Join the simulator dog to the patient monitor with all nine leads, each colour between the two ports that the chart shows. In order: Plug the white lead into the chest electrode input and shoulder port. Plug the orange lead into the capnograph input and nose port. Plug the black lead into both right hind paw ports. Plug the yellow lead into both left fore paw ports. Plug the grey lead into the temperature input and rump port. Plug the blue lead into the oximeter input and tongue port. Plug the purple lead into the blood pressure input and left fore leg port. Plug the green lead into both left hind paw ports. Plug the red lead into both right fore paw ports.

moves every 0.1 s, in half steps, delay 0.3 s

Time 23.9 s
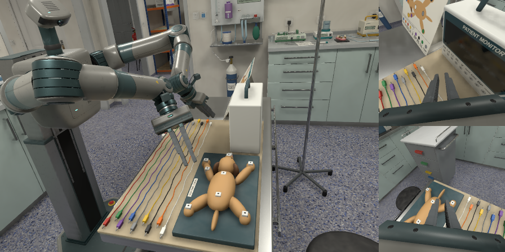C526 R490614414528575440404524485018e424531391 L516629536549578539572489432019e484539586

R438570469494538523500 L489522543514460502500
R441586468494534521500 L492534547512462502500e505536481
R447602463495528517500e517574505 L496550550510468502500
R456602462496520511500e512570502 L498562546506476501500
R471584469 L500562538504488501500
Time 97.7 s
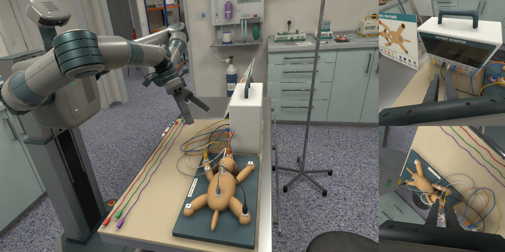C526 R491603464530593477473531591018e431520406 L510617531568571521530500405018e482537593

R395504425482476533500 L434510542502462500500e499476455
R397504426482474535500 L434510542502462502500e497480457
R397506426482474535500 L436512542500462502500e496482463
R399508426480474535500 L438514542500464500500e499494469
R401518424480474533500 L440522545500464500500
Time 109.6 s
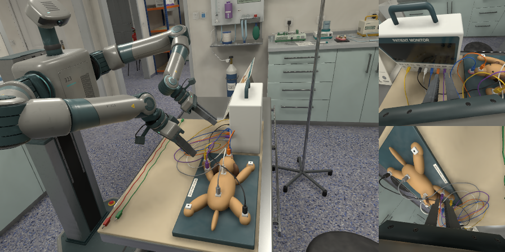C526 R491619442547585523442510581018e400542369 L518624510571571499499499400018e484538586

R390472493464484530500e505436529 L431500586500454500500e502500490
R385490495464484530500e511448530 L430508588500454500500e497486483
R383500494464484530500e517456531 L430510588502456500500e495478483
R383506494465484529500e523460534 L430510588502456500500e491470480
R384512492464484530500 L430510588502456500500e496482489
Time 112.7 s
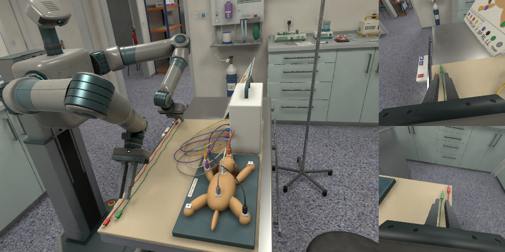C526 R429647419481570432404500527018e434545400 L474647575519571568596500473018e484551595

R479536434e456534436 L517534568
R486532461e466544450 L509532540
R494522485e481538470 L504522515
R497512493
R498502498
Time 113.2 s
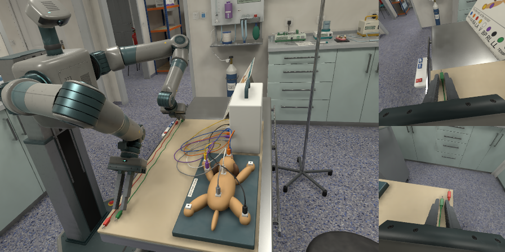C526 R426651409480570432404500527018e429548393 L476652584519571568596500473018e483553603

L498498502
hold
R498498502500500500482 L498498502500500500482
L498498500
hold
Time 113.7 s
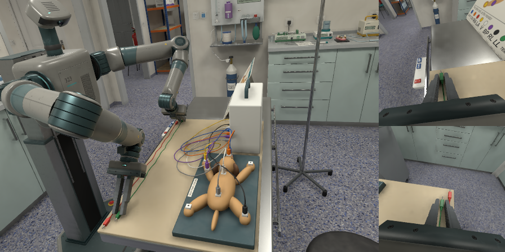C526 R426654408481570432404500527018e427553389 L477654585519571568596500473018e482555604

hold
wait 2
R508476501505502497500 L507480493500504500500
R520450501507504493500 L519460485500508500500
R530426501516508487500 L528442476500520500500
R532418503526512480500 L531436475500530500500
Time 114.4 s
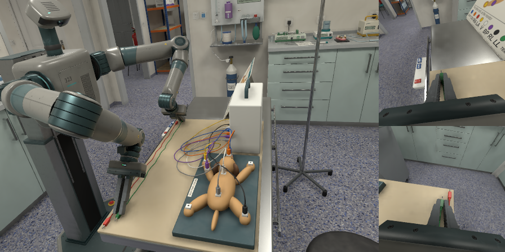C526 R426654408481570432404500527011e427553390 L477654585519571568596500473011e482555604

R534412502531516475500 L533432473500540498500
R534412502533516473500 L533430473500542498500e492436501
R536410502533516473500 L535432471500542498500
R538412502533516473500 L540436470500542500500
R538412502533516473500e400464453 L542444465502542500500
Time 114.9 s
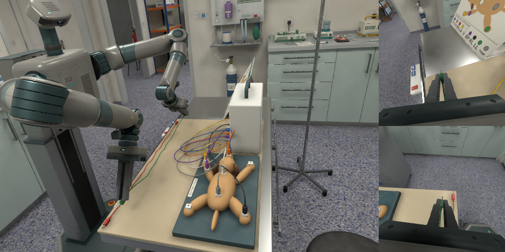C526 R433637409486583446407507536011e415540380 L484641580533571562589500454012e481545604

R540412501533516473500e404474457 L547450461500542500500
R547416498533516473500e411484463 L552460458500542498500
R554424493533516473500e422496469 L554470454500544498500e490484521
R565436487533518473500 L557484451500544500500e493508529
R574448480533518471500 L559494449500544500500e496528538
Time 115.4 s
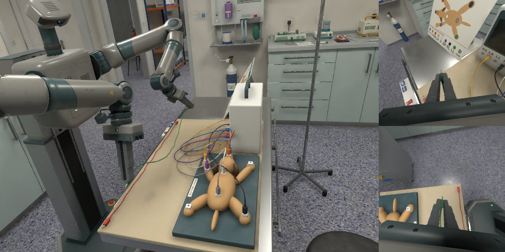C526 R442618409499596471415514550011e392529367 L493628572551571549569500427011e478532606

R579466475533516471500 L559504449498542500500e496548546
R582480471533516471500 L557512449498542498500e497562552
R585494468533516471500 L557516451498544498500e493568552
R585506466533516471500 L559516451498544498500e491554543
R578526469533516471500 L561518453498544498500e490534537
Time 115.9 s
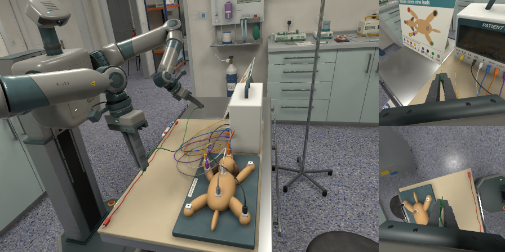C526 R456606406515599494424516564011e377531361 L505626562563571532544501410011e477534612

R569546473533518471500 L560520455498544500500e489522531
R549566484533518471500 L562522460498544500500e487530538
R533582495533518471500 L563526466498544500500e485536540
R521590506533516471500 L563530474498544500500e483536540
R518592511531516473500 L562536480498542500500
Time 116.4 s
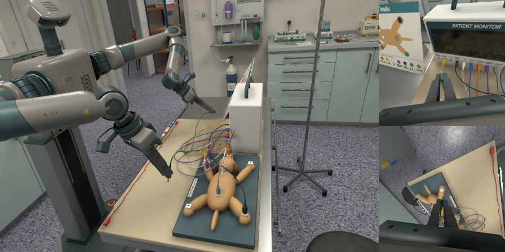C526 R476611398538591518438511577011e371541357 L521630550571571507509501400011e475543621

R522580516529514474500 L553542487498536500500
R525566518524512480500 L540544493498530500500
R521546518 L525536498
R515526517507504495500 L512524500
R506510511 L504512501500502500500
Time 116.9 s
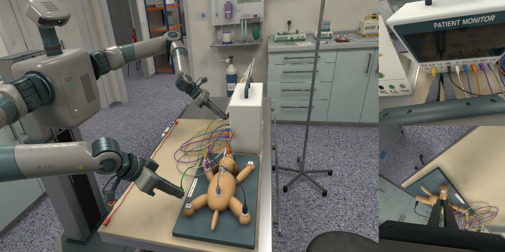C526 R483630399558575532449502586011e365555354 L534638545569571485478501402011e472550628

L500504500
hold
hold
R500498502
hold
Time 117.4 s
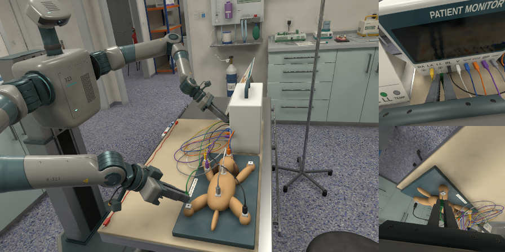C526 R485635401561571534452500588011e367559354 L537642544568571481473500404011e472553629

L499500504
hold
hold
hold
R498506502 L506498499
R498514502 L514498498
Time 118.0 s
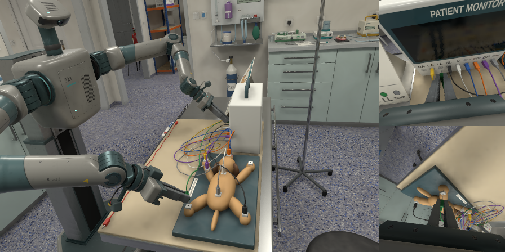C526 R486635401561571534452500587011e367559355 L537643545568571481473500404011e472553629

R498518502 L519498497
R498518502 L517498497
R498516502 L515498496
R498514502 L513496496
R498512502 L511496498
hold
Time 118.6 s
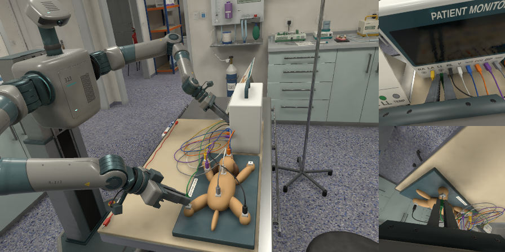C526 R486638401561571534452500587011e367561355 L540643544568571481473500404011e472553628

L506498499
hold
hold
R498512502 L511496496
R498520502 L519496493
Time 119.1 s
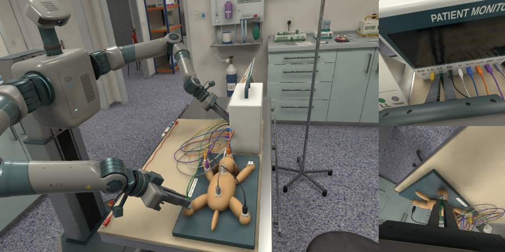C526 R486639401562571534452500587011e368561355 L542643544568571481473500404011e473552627

R498526500e512502502 L523496494
R498530500 L524496492
R498530502 L521496493
R498520502 L515496496
R498512502 L509496497
R498504502 L502496498
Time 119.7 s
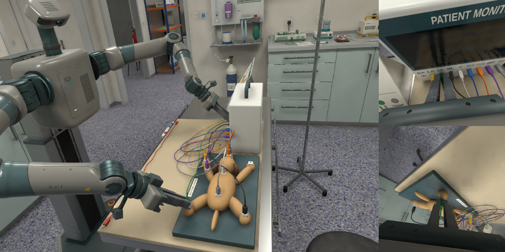C526 R486641401563570534452500587011e368562355 L543643543567572481473500404011e474552625

R498498502 L498496500
R498494500 L496496501
L494496501
R498494500
hold
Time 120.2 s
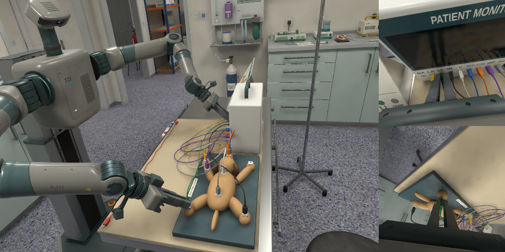C526 R486641401562571534452500587011e368562355 L543643543567572481473500404011e473552626

hold
R498494500500500498510 L496496499500500500510
R498494500500500498507 L496496501500500500507
L496496501
hold
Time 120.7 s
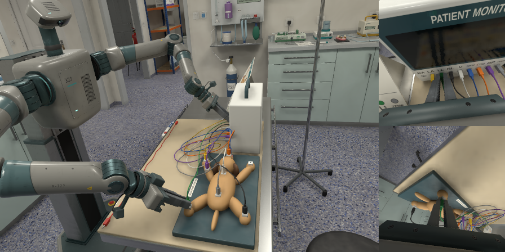C526 R486641401561572534451500587011e368561355 L543643543568571481473500404011e473553626

R490488498498500502500 L491490505
R473470489495498503500 L474474508498496500500
R457444480488494508500 L457452513498486500500
R444422472479490517500 L442434517500474500500e499466496
R446404473470486523500 L440424518500464500500e505458483
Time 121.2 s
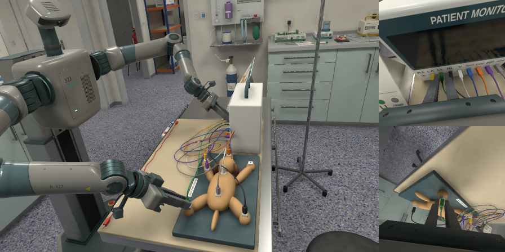C526 R485640401561571534451500587018e368561355 L542642543568571481473500404018e473552627

R453396476467484527500 L444418517500458500500
R458394485465482529500 L444420517500456500500
R456392497464482530500e531432511 L437424516502456500500
R445402515464482530500e540426517 L424440518502456500500
R431422539465484529500 L412460518502456500500
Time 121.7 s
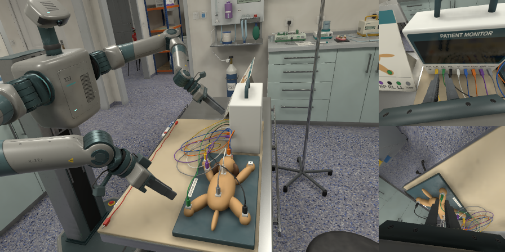C526 R475623395550583526444508583018e361552354 L531628546571570494492499400018e472545627

R419450559465484529500 L404482518502456500500
R413474572465484529500 L400498518502456500500e531500426
R411492580466482531500 L398508515500454500500e532504418
R413500583466482531500 L398512515500454500500e529494410
R413504583466482531500 L398512515502456500500e525476403
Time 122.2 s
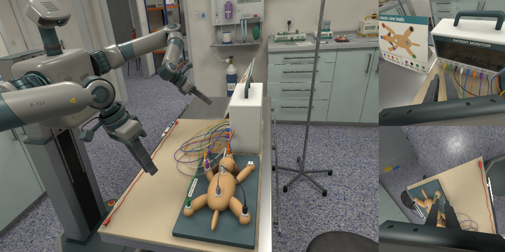C526 R462604400529596507432516572018e367538357 L514616550569571517525500403018e476539617

R411508582465484529500 L398512517502456502500e516462395
R410520576465484529500 L398512517502454502500e510454392
R408538564467484529500 L397512519502454502500e504454393
R418562539466482531500 L399518521502454500500e504472403
R434582509466482531500 L403528524500454500500e505498422
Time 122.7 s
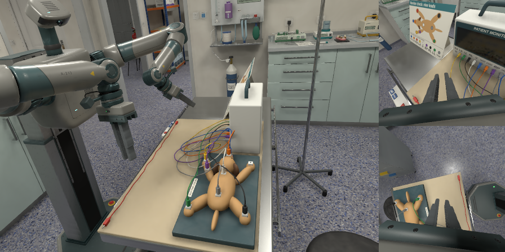C526 R443604417509598483420517557018e383526365 L492619553559571539555499417018e481536598

R452596486467484529500 L416546528500456502500e505512436
R465602468467484529500 L431562535500456502500e509530459
R472604461467484529500 L453576541502454502500e513550484
R475604457467484527500 L472584544500454502500e514572514
R478596460470484523500 L489584543500460502500e514582539
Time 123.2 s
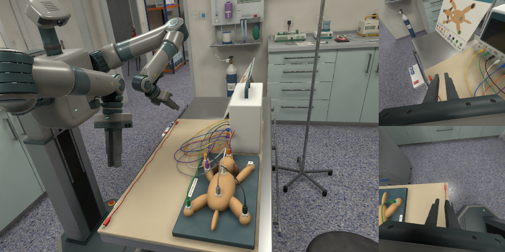C526 R427619423492590457410512542018e407525379 L471624557543571556580499440018e483531578

R482582464474486520500 L498572538500468500500e511576544
R486560473484490513500 L499554528500480500500e506560536
R489538482 L499534518e503532519
R493520491 L496518510e501520508
R494508497 L497506504
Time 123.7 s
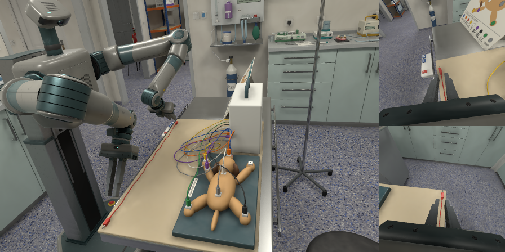C526 R422641414481574435404502529018e425543389 L465642566522570567595500469018e486545580

R498502500 L498502502498500500500
hold
hold
L498498500
hold
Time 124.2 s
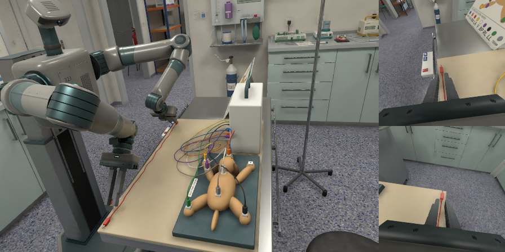C526 R420647411481571432404500527018e427548390 L465647568519571568596500472018e486550583

hold
L498498498
hold
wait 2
R488512465 L508512536
R478528436 L517528566
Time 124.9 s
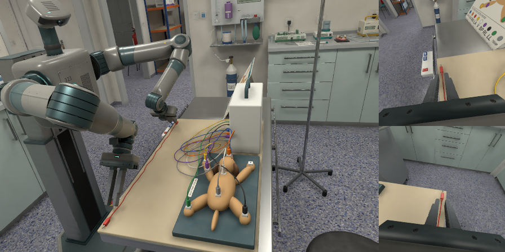C526 R421647412481571432404500527018e427548390 L465647568519571568596500473018e486550583

R478536436 L517536568
R486534463 L509534540
R494522487 L503522517
L501510506
hold
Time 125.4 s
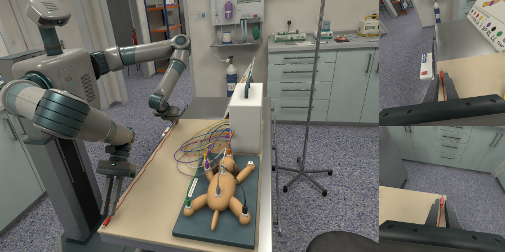C526 R418651403480571432404500527018e421550384 L467651576519571568596500473018e485552591

R498498500
hold
R498498500498500500482 L498498500500500500482
hold
hold
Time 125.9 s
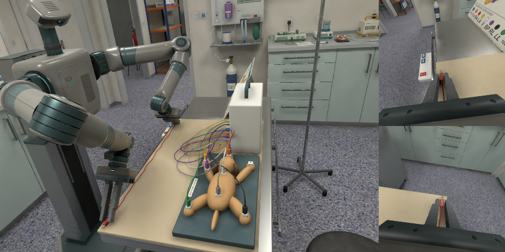C526 R418654401481571432404500527018e420552383 L468654578519571568596500473018e485554593

hold
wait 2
R512476502502500498500 L507486495
R526448502507502497500e483448491 L518470489500502500500
R542418501515502492500e457416477 L527456482500512498500
R549400500522504490500 L530450479500524498500
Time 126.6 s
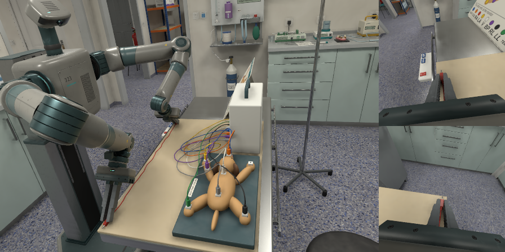C526 R418654401481570432404500527011e421552383 L468654578519571568596500473011e485554592

R555390501526504488500 L532448477500532498500
R557386501529506487500 L534446477500536500500
R559384502529506487500 L534446477500536500500
R562386502529506485500 L536446478500536500500e490444500
R572392508529504485500 L536448478500534500500e488444502
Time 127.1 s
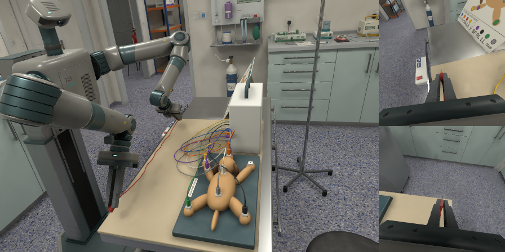C526 R427637401484579441404502529011e410535377 L474645575528571565592500461011e484546591

R583402514529504485500 L538450478500534498500
R597422527529506485500e493474507 L542454479500534498500
R611442537531506485500e518486515 L546456481500536500500
R622466547531506485500e539500521 L551464484500536500500
R625484552531504483500e549514522 L555470485500536500500e483482552
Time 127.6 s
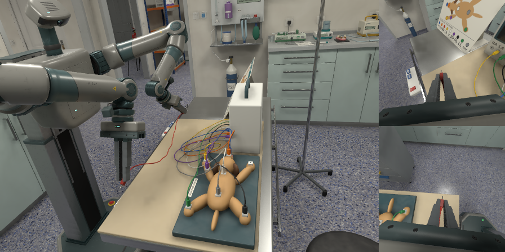C526 R442612403491592462406505534011e393523370 L482634569544571555578500438011e482534592

R626496556531504483500e555522523 L561478488500534500500e487506567
R626500556531504483500e557528524 L563486488500534500500e487524579
R626500556531506483500e560534526 L564494493500536498500e484534582
R626502556531506483500e560538528 L564502495498536498500e481540586
R626500556532506481500e562542531 L565506497498536498500e477544587
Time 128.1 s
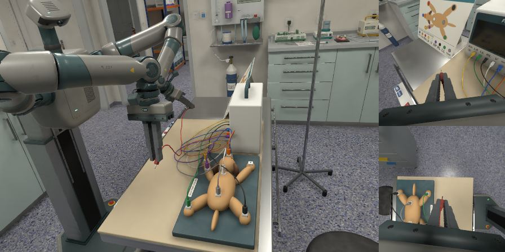C526 R469605413500599486408505539011e400522375 L495626565557571541558501419011e478527601

R626500556532506481500e563544535 L563510499498536498500e475548585
R626502556534506481500e566548540 L563512499500536498500e474550583
R626502556533506483500 L563514499498536500500e469550578
R626502556531506483500 L563516497498536500500e467550574
R626504556531506483500 L564516495498536500500e469550566
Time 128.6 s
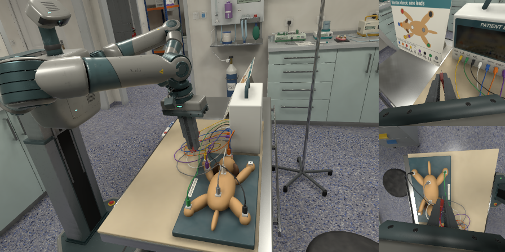C526 R498604425511599510411506545011e413530382 L510627564566571524534500406011e474535620

R624514558531508483500 L562518492498536500500e473548554
R619528555531508483500 L561518490498536498500e474548548
R596560547531508483500 L559522488498536498500e477548539
R571588536531506483500 L555526485498536498500e483536528
R544610528531506483500 L551530484500536500500e489526518
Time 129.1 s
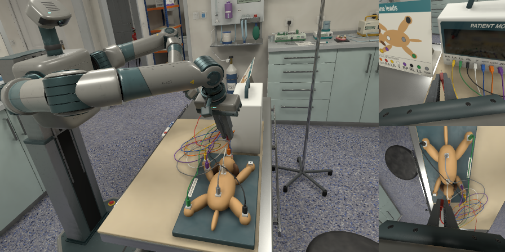C526 R527605438523591534413503550011e428541393 L524630563570571506507500400011e467546635

R524618524529506485500 L545534485500534500500e494518509
R516604525524506488500 L535536488498526500500e500518502
R513578529518504491500 L523532494498518500500e505510495
R512546526 L513524496e508512491
R507526519 L504516499
